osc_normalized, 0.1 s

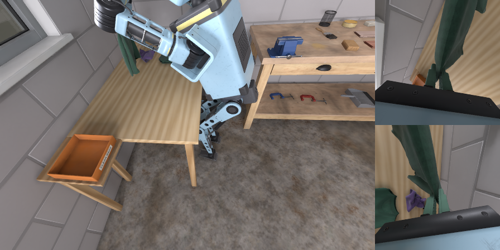R 660 -58 1196, 39 26 -88, 73 49 47, 8. L 530 137 1192, 38 26 -89, -73 -50 -46, 9. Base. Camera -199 875 1481, 29 -56 -77, -93 -37 -8

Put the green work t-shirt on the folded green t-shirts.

[0.000, 0.000, 0.000, 0.000, 0.000, 0.000, 0.90, 0.000, 0.000, 0.000, 0.000, 0.000, 0.000, 0.90, -0.031, -0.103, -0.074]
